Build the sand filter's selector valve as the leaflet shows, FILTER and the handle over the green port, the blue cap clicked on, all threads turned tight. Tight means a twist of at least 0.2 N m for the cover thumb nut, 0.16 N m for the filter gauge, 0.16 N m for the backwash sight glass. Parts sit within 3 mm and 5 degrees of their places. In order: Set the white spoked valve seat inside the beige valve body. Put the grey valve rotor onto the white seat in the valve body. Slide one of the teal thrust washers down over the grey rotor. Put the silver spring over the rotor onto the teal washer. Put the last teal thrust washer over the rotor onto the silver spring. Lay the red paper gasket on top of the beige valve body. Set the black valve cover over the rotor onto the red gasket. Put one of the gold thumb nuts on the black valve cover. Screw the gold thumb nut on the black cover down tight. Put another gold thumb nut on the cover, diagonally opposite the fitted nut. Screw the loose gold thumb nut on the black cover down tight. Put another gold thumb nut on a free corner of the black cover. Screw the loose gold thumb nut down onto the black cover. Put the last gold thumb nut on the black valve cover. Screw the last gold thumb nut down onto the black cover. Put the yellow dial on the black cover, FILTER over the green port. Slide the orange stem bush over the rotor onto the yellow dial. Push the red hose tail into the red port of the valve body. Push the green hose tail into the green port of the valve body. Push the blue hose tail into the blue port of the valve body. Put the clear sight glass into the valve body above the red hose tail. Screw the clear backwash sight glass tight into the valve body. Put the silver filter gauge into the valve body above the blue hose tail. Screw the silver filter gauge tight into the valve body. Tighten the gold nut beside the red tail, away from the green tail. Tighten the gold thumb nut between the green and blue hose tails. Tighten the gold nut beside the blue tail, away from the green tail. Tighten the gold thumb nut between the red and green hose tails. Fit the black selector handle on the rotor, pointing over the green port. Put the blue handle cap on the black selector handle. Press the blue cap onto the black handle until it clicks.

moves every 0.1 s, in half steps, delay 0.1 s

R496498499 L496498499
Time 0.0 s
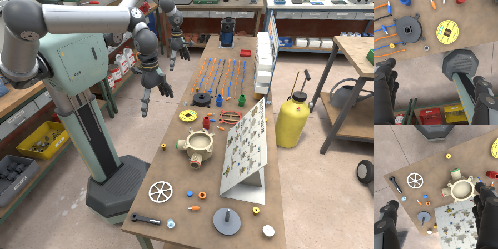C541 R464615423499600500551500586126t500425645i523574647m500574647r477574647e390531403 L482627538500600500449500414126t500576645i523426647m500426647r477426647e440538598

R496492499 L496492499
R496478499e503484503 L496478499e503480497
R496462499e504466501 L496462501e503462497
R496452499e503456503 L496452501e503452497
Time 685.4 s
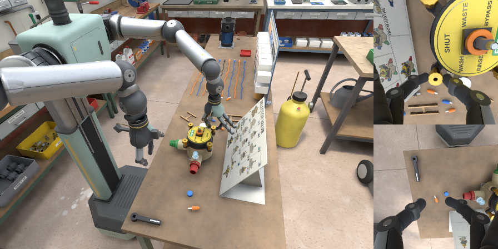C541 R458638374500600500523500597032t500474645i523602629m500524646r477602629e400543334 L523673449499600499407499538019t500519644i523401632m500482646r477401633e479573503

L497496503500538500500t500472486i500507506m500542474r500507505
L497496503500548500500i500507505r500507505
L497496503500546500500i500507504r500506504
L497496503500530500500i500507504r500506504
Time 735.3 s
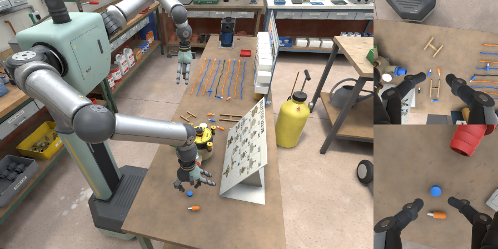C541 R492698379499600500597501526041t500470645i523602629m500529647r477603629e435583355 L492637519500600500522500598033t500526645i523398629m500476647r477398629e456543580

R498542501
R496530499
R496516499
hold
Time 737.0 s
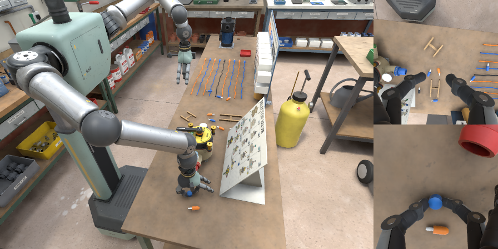C541 R491708379499600500597501526018t500481644i523596635m500516645r477595635e436590359 L492637519500600500522500598033t500526645i523398629m500476647r477398629e456543580

Ri500493505r500494504
hold
Ri500496502r500497502
Ri500498501r500497502
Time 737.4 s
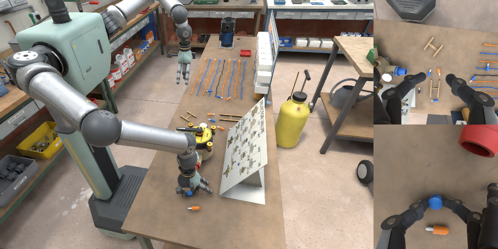C541 R491708379499600500597501526018t500481644i523589640m500516645r477588640e436590359 L492637519500600500522500598033t500526645i523398629m500476647r477398629e456543580

hold
Ri500497502r500499501
R498496499
R498486499e507486504
R498474501i500499500r500502498e504480499
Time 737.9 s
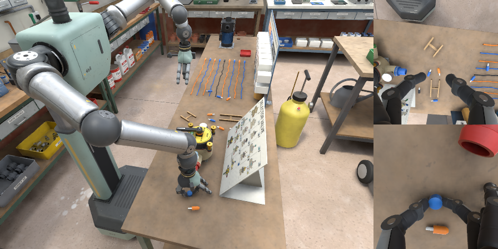C541 R491707379499600500597501526018t500481644i523584643m500516645r477586642e436589359 L492637519500600500522500598033t500526645i523398629m500476647r477398629e456543580

R498458501
R496448499
R496444499i500498501
R496448499i500496502
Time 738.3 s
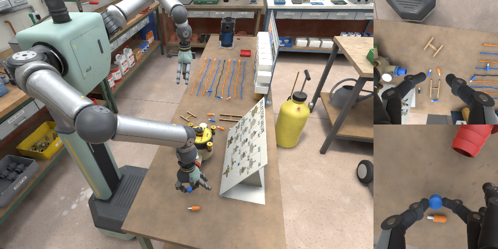C541 R492698379499600500597501526018t500481644i523584643m500516645r477584643e435584356 L492637519500600500522500598033t500526645i523398629m500476647r477398629e456542580

R498466499
R498486499
hold
hold
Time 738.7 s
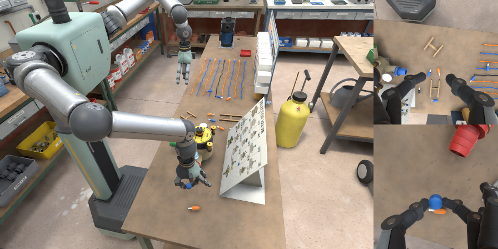C541 R491693379499600500597501526018t500481644i523580644m500516645r477584643e434580354 L492637519500600500522500598033t500526645i523398629m500476647r477398629e456543580

R502472515500490500500
R504442532500476500500
R509418546500468500500e521448516
R508410550499464502500
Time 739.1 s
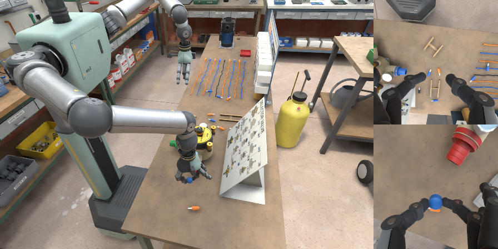C541 R493685383499600500593501537018t500481644i523580645m500516645r477584643e435576354 L492637519500600500522500598033t500526645i523398629m500476647r477398629e456542580

R509404552499460502500
R511406552499460502500
R512410557500460500500
R514414566500460500500e523444545
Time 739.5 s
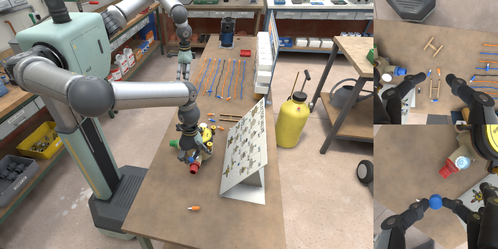C541 R496664395499600500578501562018t500481644i523580645m500516645r477584643e438564358 L492637519500600500522500598033t500526645i523398629m500476647r477398629e456543580

R517428579499460502500
R520444590499460502500e536458576
R522466599502460501500e538464586
R525484602500460500500e536478592
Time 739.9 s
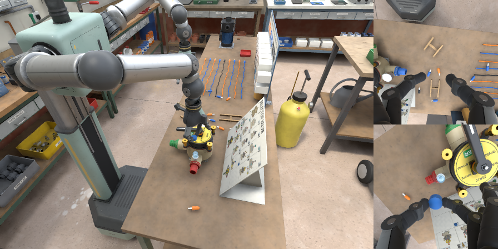C541 R500650413498600500556501583018t500481644i523580645m500516645r477584643e444553370 L492637519500600500522500598033t500526645i523398629m500476647r477398629e456543580

R522498597500462500500e536498594
R520506590500464500500e531510589
R515516570502472501500e523516572
R512524551502482501500
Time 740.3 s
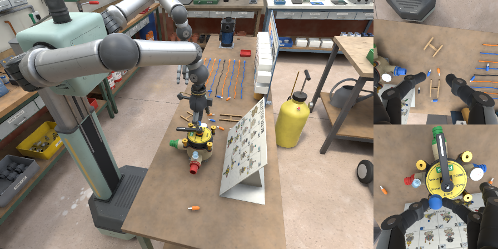C541 R505651434498600499531502595018t500481644i523580645m500516645r477584643e451551389 L492638520500600500522500598033t500526645i523398629m500476647r477398629e456543580

R506530524501492498500
R498532506
R497520497
hold
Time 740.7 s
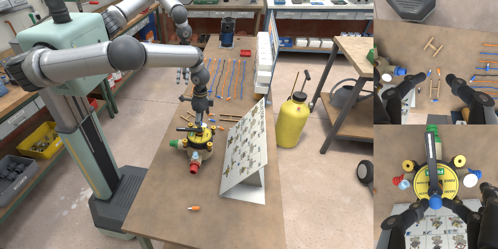C541 R506657439498600499525501597018t500481644i523580645m500516645r477584643e453555396 L492638520500600500522500598033t500526645i523398629m500476647r477398629e456543580

hold
hold
hold
hold
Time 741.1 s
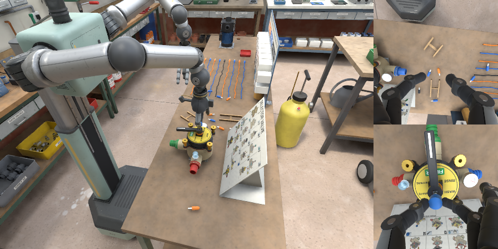C541 R507657439498600499526501597018t500481644i523580645m500516645r477584643e453555396 L492638520500600500522500598033t500526645i523398629m500476647r477398629e456543580

R495500497
hold
hold
hold
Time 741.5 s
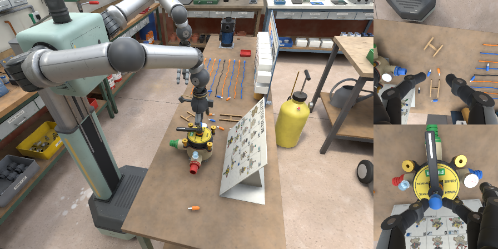C541 R506658439498600499526501597018t500481644i523580645m500516645r477584643e453555396 L492638520500600500522500598033t500526645i523398629m500476647r477398629e456543580

R496508499
R494516498
R494516498
R496510499
R498508499
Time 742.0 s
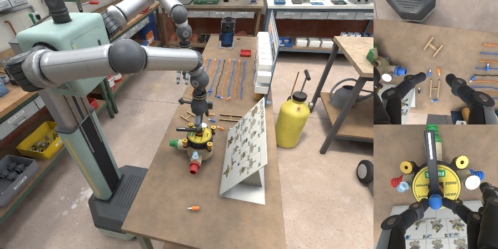C541 R506660439498600499526501597018t500481644i523580645m500516645r477584643e453557396 L492638520500600500522500598033t500526645i523398629m500476647r477398629e456543580

R496508499
hold
R497500497
hold
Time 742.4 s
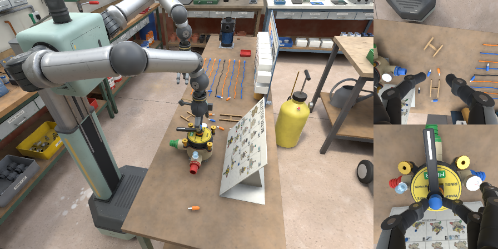C541 R506662439498600499526501597018t500481644i523580645m500516645r477584643e454558396 L492638520500600500522500598033t500526645i523398629m500476647r477398629e456543580

Ri500499500m500482493
Rt500510496m500486495r500504497
Rt500504499m500495499r500502499
Rt500499500i500501500m500500499r500501500
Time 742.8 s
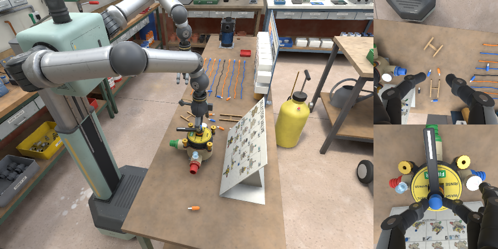C541 R506662439498600499526501597018t500481644i523579645m500517645r477583644e454558396 L492638520500600500522500598033t500526645i523398629m500476647r477398629e456543580

Rm500500499
Rt500499500m500500499
Rt500499500m500501500
Rt500496500i500504498m500503500r500503498
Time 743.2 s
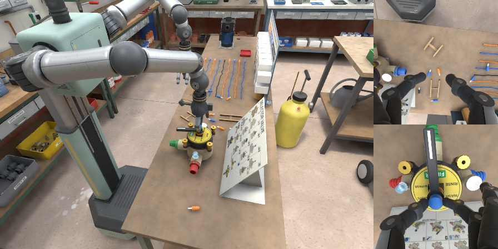C541 R506662439498600499526501597022t500479644i523580645m500518645r477584643e454558396 L492638520500600500522500598033t500526645i523398629m500476647r477398629e456543580

Rt500495500m500505501
Rm500504500
Ri500510494m500503501r500509494
Ri500512492r500511492
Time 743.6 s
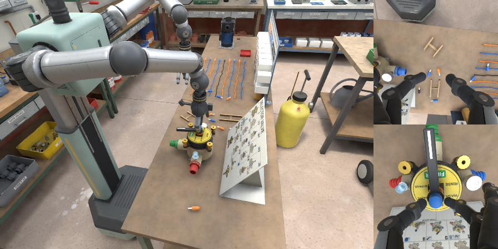C541 R506662439498600499526501597030t500475645i523583643m500523646r477587641e454558396 L492638520500600500522500598033t500526645i523398629m500476647r477398629e456543580

Ri500512492m500502501r500513491
Rt500499500i500511492r500508494
Ri500509493r500506494
Rr500504497
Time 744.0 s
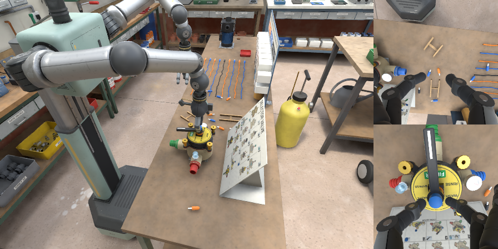C541 R506662439498600499526501597033t500474645i523598633m500524647r477599632e454558396 L492638520500600500522500598033t500526645i523398629m500476647r477398629e456543580

Ri500503497
hold
Ri500501499
Ri500503497
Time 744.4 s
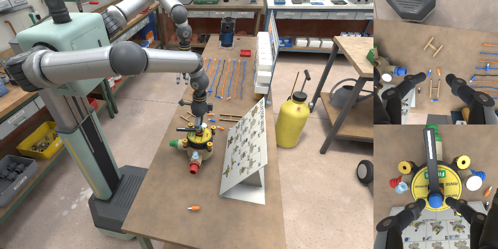C541 R506662439498600499526501597033t500474645i523600632m500524647r477602629e454558396 L492638520500600500522500598033t500526645i523398629m500476647r477398629e456543580

R496494499i500503497
R496478499501498498500i500504497
R496464501
R496472499501500498500
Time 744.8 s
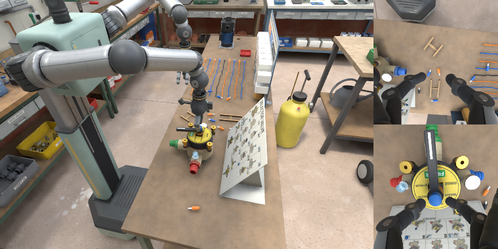C541 R506659439499600500525501597033t500474645i523601631m500524647r477602629e453557396 L492638520500600500522500598033t500526645i523398629m500476647r477398629e456543580

Ri500501499
R498498499
Rt500501500m500498500
Rt500504500m500495500
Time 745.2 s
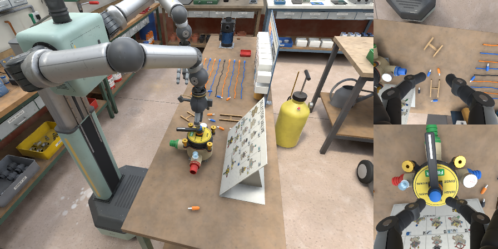C541 R506657439499600500525500597033t500474645i523603629m500524647r477602629e453555395 L492637520500600500522500598033t500526645i523398629m500476647r477398629e456543580

R496500499
Rt500504500m500495500
Rt500504500m500495500
Rt500504500m500495500
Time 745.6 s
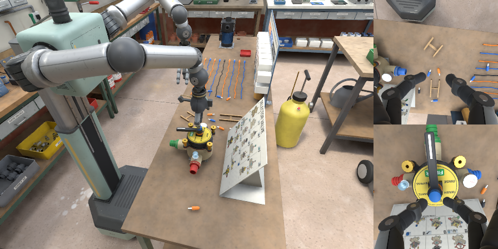C541 R506657439499600500525500597024t500477644i523603629m500519647r477602629e453555395 L492638520500600500522500598033t500526645i523398629m500476647r477398629e456543580

Rt500504500m500495500
Rt500504500m500495500
Rt500504500m500495500
Rt500504501m500495500
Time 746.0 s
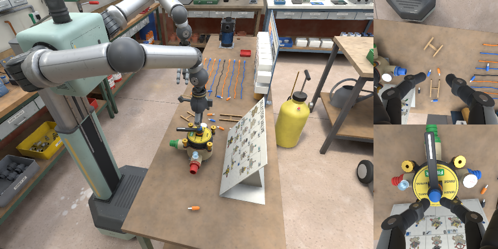C541 R506657439499600500525500597015t500481644i523603629m500514647r477602629e453555395 L492638520500600500522500598033t500526645i523398629m500476647r477398629e456543580

Rt500504501m500495500
Rt500504500m500495500
Rt500505500m500495500
Rt500506500m500495500
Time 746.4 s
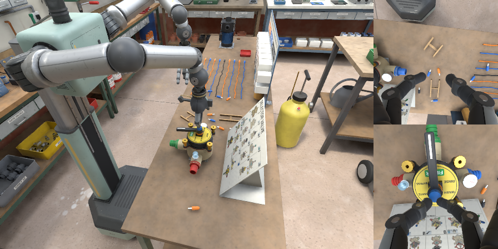C541 R506657439499600500525500597005t500486645i523603629m500508647r477602629e453555395 L492638520500600500522500598033t500526645i523398629m500476647r477398629e456543580

hold
Rt500505500
Rt500502499m500498499
R496500499t500511495i500497502m500482491r500498502
Rt500517491i500494505m500474484r500494505
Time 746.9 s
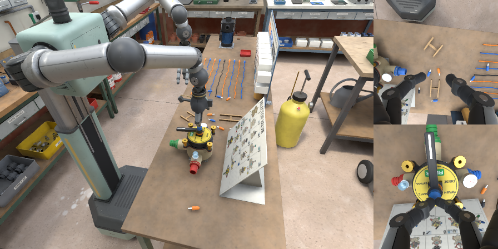C541 R506657439499600500525500597000t500490645i523603629m500506647r477602629e453555395 L492638520500600500522500598033t500526645i523398629m500476647r477398629e456543580

R497502497t500510495i500494505m500484492
Rt500503499i500494505m500495498r500494505
R497502497t500501499i500494505m500497498r500494505
R498504499i500493505r500494505
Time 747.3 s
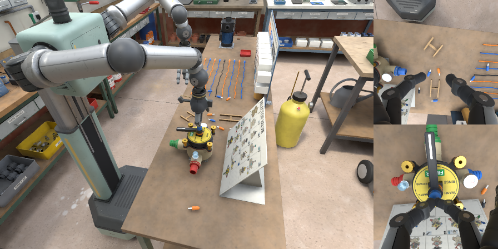C541 R506658439499600500525500597000t500491645i523597634m500504646r477597634e453556395 L492638520500600500522500598033t500526645i523398629m500476647r477398629e456543580

R498508499m500496498r500497502
R496510499i500498501r500501499
R497512497t500502499i500499501m500497499
R497516497t500505498i500501499m500493497r500501499
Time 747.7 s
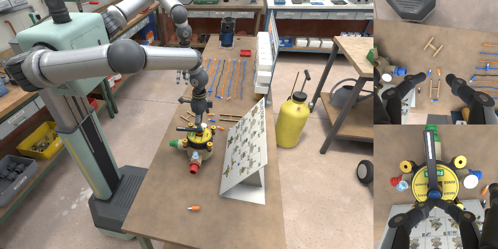C541 R506659439499600500525500597000t500490645i523590639m500504646r477592638e453556395 L492637520500600500522500598033t500526645i523398629m500476647r477398629e456543580

R495520497i500503498r500501499
R497526497i500504497m500493498r500501499
R497530497t500506498i500505497m500492498r500502498
R495532497i500504497r500502498
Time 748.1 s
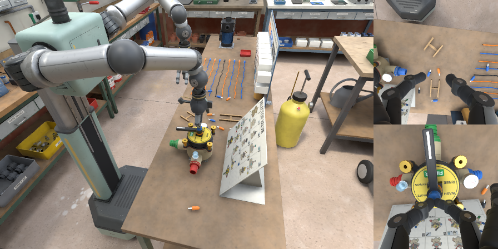C541 R506659439500600500525500597000t500489644i523593637m500503645r477594636e453557396 L492637520500600500522500598033t500526645i523398629m500476647r477398629e456543580

Rt500506498
R495532495t500507498i500503498r500502499
hold
hold
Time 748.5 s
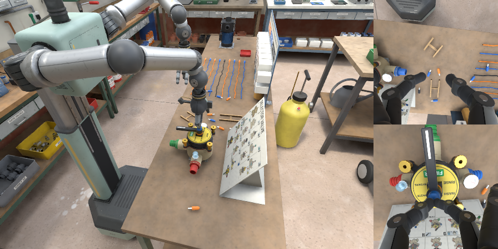C541 R506660440500600500525500597000t500489644i523594636m500503645r477596634e453557396 L491637520500600500522500598033t500526645i523398629m500476647r477398629e457543580

R495520495
R495510495
R495498497
R495486497i500503497r500500499
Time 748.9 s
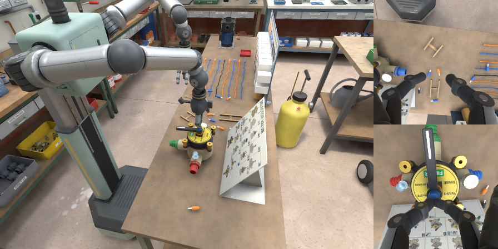C541 R506659439499600500525501597000t500489644i523597634m500503645r477597634e453557396 L492638520500600500522500598033t500526645i523398629m500476647r477398629e457543580

R495466497t500503499i500504497m500498499r500502498
R494452498t500495500m500507500r500504496
R494466498t500491500i500507494m500514500r500506495
Rt500491500i500504496m500513500
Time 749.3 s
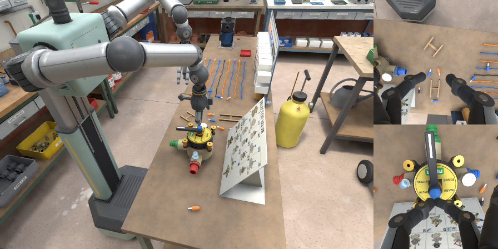C541 R506654439499600500525500597000t500490645i523598633m500505646r477598633e452554394 L492637519500600500522500598033t500526645i523398629m500476647r477398629e456543580

Ri500504497
hold
hold
hold
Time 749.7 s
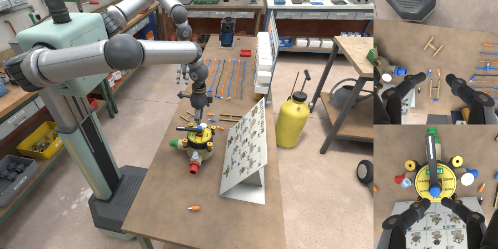C541 R506652439499600500525500597018t500481645i523602629m500517646r477602629e452553394 L492638520500600500522500598033t500526645i523398629m500476647r477398629e456543580

R479508503t500496500m500504500
R464518505t500494500m500506500
R457524505t500494500
R459524506
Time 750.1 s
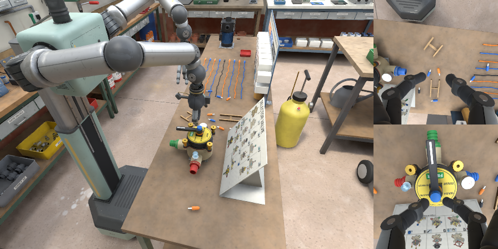C541 R502654440499600500525501597024t500479645i523603629m500520646r477602629e452554392 L492637520500600500522500598033t500526645i523398629m500476647r477398629e456543580

R461522506
R463522507
R474522504
R487524501
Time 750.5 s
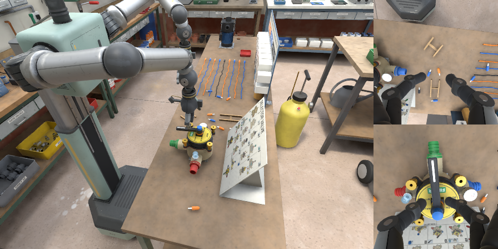C541 R495659441499600500525501597031t500475645i523603629m500524646r477602629e452556389 L492637520500600500522500598033t500526645i523398629m500476647r477398629e456543580

R496524499
R499524498t500501500m500499500
R499522498t500505500m500495500
R498518499t500508500m500492500
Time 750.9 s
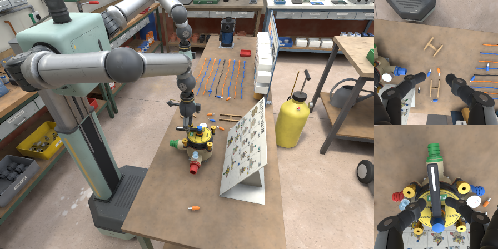C541 R493665442499600500525501597031t500475645i523603629m500524646r477602629e452560389 L492638520500600500522500598033t500526645i523398629m500476647r477398629e456543580

R496510499t500505500m500496500
Rt500504499i500498501m500494498r500499501
Rt500501500i500501500m500499500r500501500
Rt500504500m500496500
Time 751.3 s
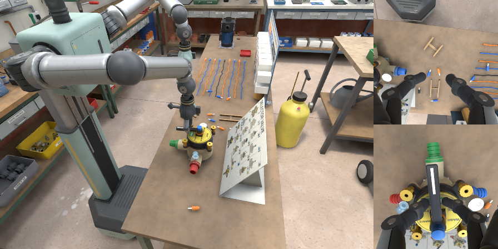C541 R493668442499600500525501597019t500480645i523602629m500517646r477602629e453562389 L492638520500600500522500598033t500526645i523398629m500476647r477398629e456543580

hold
Rt500504500
Rt500502499i500499501m500496498r500499500
R499498498t500506498i500496504m500490496r500498502
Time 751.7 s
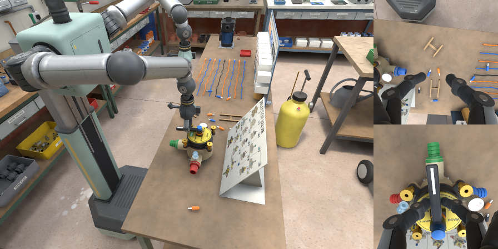C541 R493668442499600500525501597015t500482645i523603629m500516647r477602630e453562389 L492637520500600500522500598033t500526645i523398629m500476647r477398629e456543580

Rt500509496i500494505m500484493r500495504
Ri500494505m500486494r500494505
Rt500510496i500494505m500485494r500493505
Ri500494505r500494505
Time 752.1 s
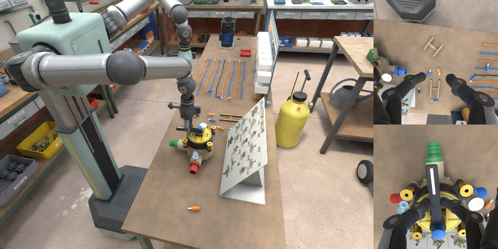C541 R493668442499600500525501597013t500483644i523598633m500514646r477597634e453562389 L492638520500600500522500598033t500526645i523398629m500476647r477398629e456543580

Ri500493505r500494504
Ri500493505r500494504
hold
Ri500495503r500496502
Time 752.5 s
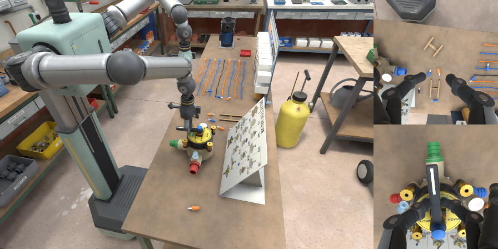C541 R493667442499600500525501597013t500484644i523590639m500514646r477589640e453562389 L492638520500600500522500598033t500526645i523398629m500476647r477398629e456543580

hold
Rr500498501
R498498501i500497502r500496502
R497498503
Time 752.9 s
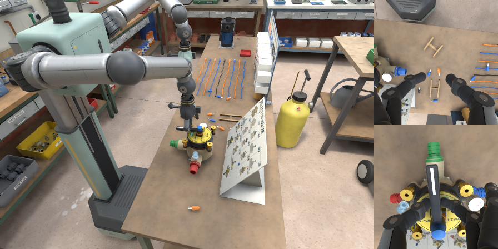C541 R493667442499600500525501597013t500484644i523586642m500514646r477585642e453562389 L492638520500600500522500598033t500526645i523398629m500476647r477398629e456543580

hold
Ri500500499r500497501
hold
Ri500500499r500497501
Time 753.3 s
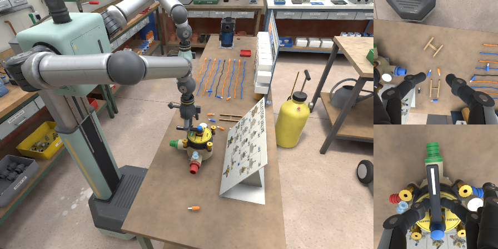C541 R493667442499600500525501597013t500483644i523583643m500514646r477581644e453562390 L492638520500600500522500598033t500526645i523398629m500476647r477398629e456543580

Ri500496502r500497501
Rt500507497i500496502m500490496r500499501
Rt500502499i500499500m500497499r500501500
Rt500499500i500502499m500501500
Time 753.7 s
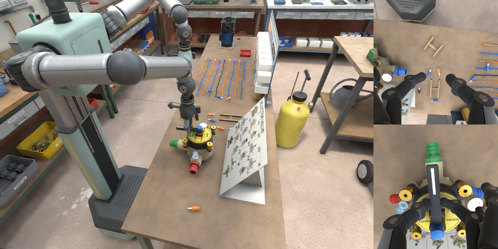C541 R493667442499600500525501597013t500483644i523581644m500514646r477578645e453562390 L492638520500600500522500598033t500526645i523398629m500476647r477398629e456543580

hold
Rt500499500m500501500
Rt500499500
Rt500496500m500503500
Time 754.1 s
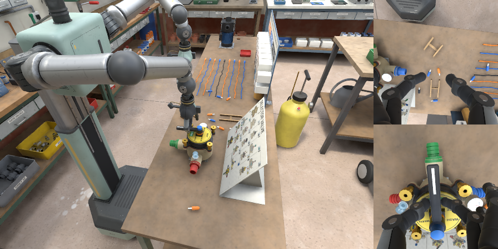C541 R493667442499600500525501597017t500482644i523583642m500516646r477580645e453562390 L492638520500600500522500598033t500526645i523398629m500476647r477398629e456543580

Rt500494500i500507496m500506500r500509495
Ri500513492r500513492
Ri500513491r500517489
Ri500512491r500513491
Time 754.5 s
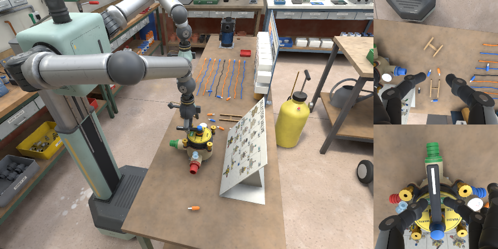C541 R493667442499600500525501597027t500477645i523592638m500521646r477588640e453562390 L492638520500600500522500598033t500526645i523398629m500476647r477398629e456543580

Ri500508494m500501500r500511492
Ri500506495r500507494
hold
Rr500502498
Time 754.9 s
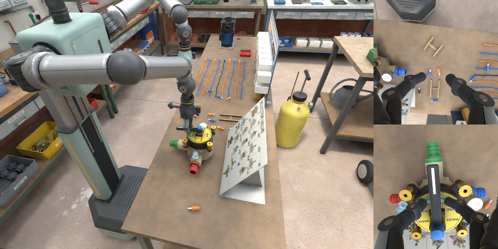C541 R493667442499600500525501597029t500476645i523601630m500522646r477601631e453562390 L492638520500600500522500598033t500526645i523398629m500476647r477398629e456543580

hold
R498494499
R496482499e499482504
R496470499e498478501
R497464497e497480497
